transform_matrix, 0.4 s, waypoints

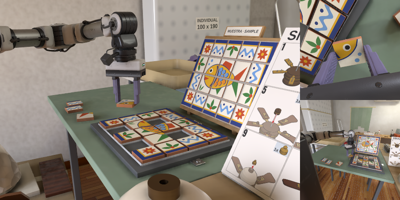R 633 -223 62, -1 1 -100, -56 83 1, 51. Base. Camera 181 -928 285, 59 77 -26, 79 -62 -4
matrix: -0.827 -0.563 -0.007 0.633 -0.563 0.827 0.010 -0.223 0.001 0.012 -1.000 0.062; gripper: 0.051
base: 0.000 0.000 0.000

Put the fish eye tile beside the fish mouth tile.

matrix: -0.997 -0.078 0.000 0.642 -0.078 0.997 0.000 -0.311 0.000 0.000 -1.000 0.059; gripper: 0.045
